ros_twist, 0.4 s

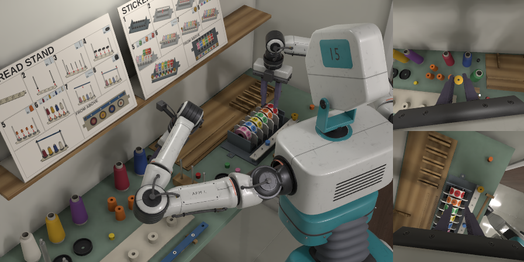R 506 -79 130, 0 0 -100, -81 -58 0, 36. L 402 412 161, 40 30 -86, 59 -80 0, 26. Base. Camera -810 832 1382, 68 -32 -66, -44 -90 -2

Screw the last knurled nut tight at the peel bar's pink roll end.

right_twist: {linear: {x: 0.000, y: 0.000, z: 0.000}, angular: {x: 0.00, y: 0.00, z: 0.00}}
right_gripper: {position: 0.036}
left_twist: {linear: {x: -0.017, y: -0.233, z: 0.030}, angular: {x: 0.00, y: 0.00, z: -0.14}}
left_gripper: {position: 0.000}
cmd_vel: {linear: {x: 0.000, y: 0.000}, angular: {z: 0.000}}
